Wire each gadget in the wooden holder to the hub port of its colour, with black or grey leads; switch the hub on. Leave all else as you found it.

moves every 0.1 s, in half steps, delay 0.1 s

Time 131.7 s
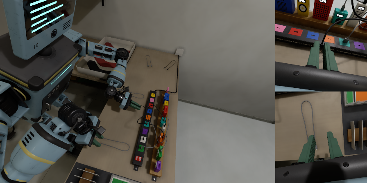C547 R470653303532595496486500401026e406619246 L520676369590538478476500403009e482636455

hold
R500500500
hold
L503500499
L512502490506500501500
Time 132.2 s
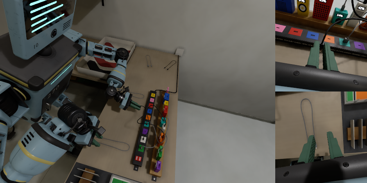C547 R470653303531595496486500401026e406619246 L520676369590538478476500403009e482636455

L522504479513500500500
L536508464522500500500
L547512456527500500500
L543512463521500502500
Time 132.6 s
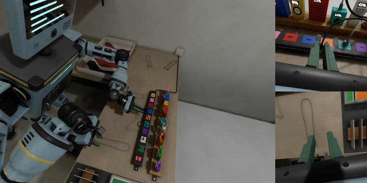C547 R470653303531595496486500401026e406619246 L528678362590541484476514404009e483634444

L533512479513500502500
L521510488
L513508496
L508508497
